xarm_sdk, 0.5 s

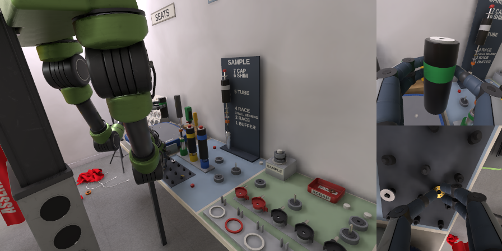R 409 222 23, 0 -1 -100, -98 -20 0, 5, tips 0 -12 145, 12 10 147, -12 11 147. L 605 402 320, 93 -38 0, -38 -93 0, 41, tips 0 29 145, 12 -29 146, -12 -29 146. Base. Camera -128 -654 624, 62 71 -34, 72 -69 -12
right.set_servo_cartesian([408.6, 222.5, 23.5, 179.9, -0.3, -78.7])
right.set_gripper_position(34)
right.move_thumb(0.0, -11.7, 145.0)
right.move_index(11.5, 9.9, 146.9)
right.move_middle(-11.5, 10.9, 146.9)
left.set_servo_cartesian([605.1, 401.5, 319.5, 132.0, -89.9, 25.7])
left.set_gripper_position(278)
left.move_thumb(0.0, 29.4, 144.6)
left.move_index(11.5, -29.0, 146.0)
left.move_middle(-11.5, -29.0, 145.9)
base.move(0.0, 0.0, 0.0)

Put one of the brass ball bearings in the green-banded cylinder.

right.set_servo_cartesian([415.8, 223.8, 71.7, 179.9, -0.4, -79.7])
right.set_gripper_position(0)
right.move_thumb(0.0, -1.6, 140.5)
right.move_index(11.5, 1.0, 143.3)
right.move_middle(-11.5, 1.1, 143.0)
left.set_servo_cartesian([604.9, 401.5, 320.2, 129.8, -89.9, 27.9])
left.set_gripper_position(180)
left.move_thumb(0.0, -7.4, 129.2)
left.move_index(11.5, 5.0, 132.4)
left.move_middle(-11.5, 5.2, 131.4)
base.move(0.1, -0.1, 0.0)
